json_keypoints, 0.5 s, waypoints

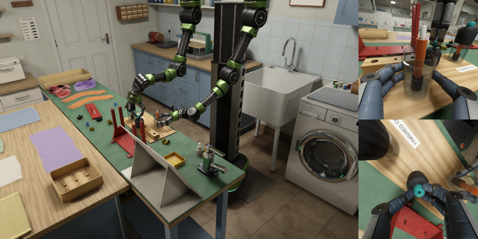R 618 -335 954, -3 9 -100, -50 86 9, 13, tips 0 -15 144, 12 16 146, -12 14 146. L 564 -211 911, 71 -67 -21, -68 -73 0, 52, tips 0 34 145, 12 -35 146, -12 -35 146. Camera 1754 690 1722, -75 -46 -48, -51 86 -4
{"right": {"points": [621.0, -345.3, 1073.8, 626.1, -349.2, 952.8, 609.4, -320.7, 955.8], "thumb": [0.0, -15.3, 144.3], "index": [11.5, 15.8, 146.2], "middle": [-11.5, 14.3, 146.0]}, "left": {"points": [478.8, -130.9, 936.5, 539.8, -237.4, 910.9, 589.2, -184.5, 910.8], "thumb": [0.0, 34.5, 144.7], "index": [11.5, -34.5, 146.2], "middle": [-11.5, -35.5, 146.3]}}

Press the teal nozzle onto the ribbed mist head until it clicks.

{"right": {"points": [621.8, -346.1, 1048.2, 622.9, -343.0, 927.8, 612.7, -325.6, 929.8], "thumb": [0.0, 2.1, 137.1], "index": [11.5, -1.9, 139.3], "middle": [-11.5, -2.4, 139.0]}, "left": {"points": [478.5, -130.8, 936.7, 544.6, -231.9, 911.2, 583.8, -189.9, 911.0], "thumb": [0.0, 8.7, 137.0], "index": [11.5, -11.7, 140.4], "middle": [-11.5, -11.7, 140.4]}}
